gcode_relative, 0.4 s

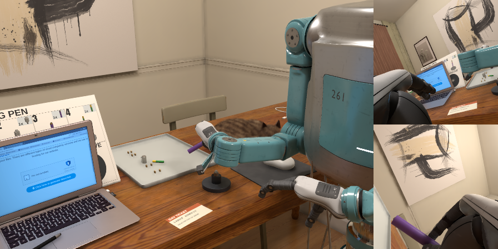R 308 -411 118, -38 -71 -60, 14 -68 72, 1, tips 16 34 124, 16 57 125, 6 44 63. L 342 27 113, 12 -66 -74, -61 54 -58, 96, tips 15 12 123, 21 -106 124, 4 -106 125. Base. Camera 823 566 535, -40 -86 -31, -90 43 -4

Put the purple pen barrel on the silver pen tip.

T1 G91 G1 X5.1 Y31.9 Z11.2 A0.6 B20.1 C17.0 S0.0
